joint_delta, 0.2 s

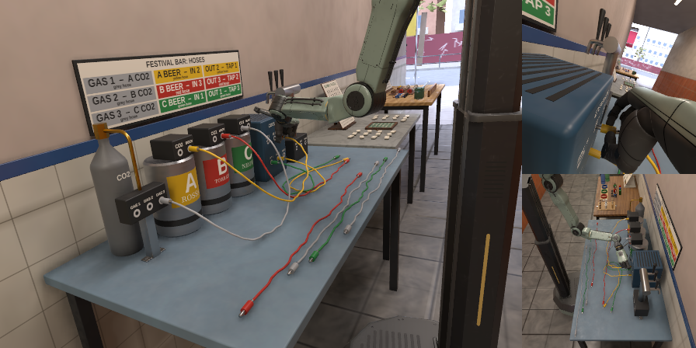R joints 27 12 79 -51 -62 95, 548 -405 963, 31 -33 -89, -24 -94 26, 1, tips 19 41 128, 27 68 131, 8 54 76, -14 52 67. Torso joints 838. Base. Camera 130 1064 1309, 32 -90 -31, -95 -31 -9

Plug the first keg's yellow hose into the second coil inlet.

R497505492498502503499t505522488i502479486m500500500r500500500 B500500500
